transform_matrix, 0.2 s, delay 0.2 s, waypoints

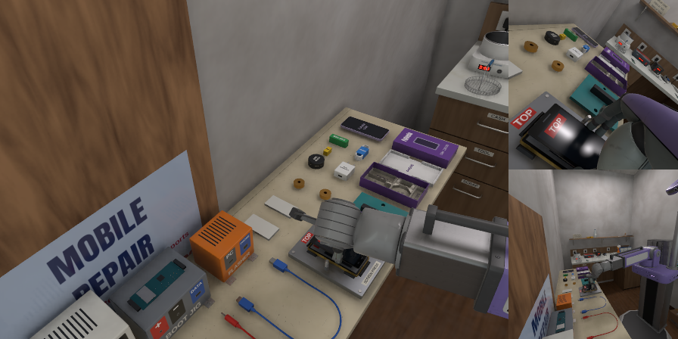R 607 -152 946, 4 -4 -100, -25 -97 3, 50, tips 15 13 122, 24 77 123, 6 77 123, -8 29 64, -17 31 57. Base. Camera 539 393 1618, 35 -68 -65, -91 -42 -5
matrix: 0.967 -0.250 0.038 0.607 -0.249 -0.968 -0.039 -0.152 0.047 0.028 -0.999 0.946; gripper: 0.050; thumb: 0.015 0.013 0.122; index: 0.024 0.077 0.123; middle: 0.006 0.077 0.123; ring: -0.008 0.029 0.064; little: -0.017 0.031 0.057
base: 0.000 0.000 0.000

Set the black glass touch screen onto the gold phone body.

matrix: 0.967 -0.252 0.036 0.607 -0.250 -0.967 -0.037 -0.152 0.044 0.026 -0.999 0.940; gripper: 0.036; thumb: 0.016 0.034 0.118; index: 0.023 0.065 0.122; middle: 0.006 0.066 0.120; ring: -0.008 0.029 0.063; little: -0.016 0.030 0.058
